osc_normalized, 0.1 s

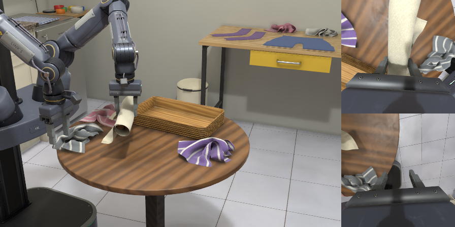R 399 -201 132, 0 0 -100, 5 -100 0, 62. L 491 61 134, 0 0 -100, -90 -43 0, 53. Camera 1275 -1134 731, -42 82 -39, 89 45 0

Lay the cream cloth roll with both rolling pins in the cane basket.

[0.000, 0.002, 0.000, 0.000, 0.000, 0.000, -0.12, 0.025, 0.075, 0.004, 0.000, 0.001, 0.082, 0.14]
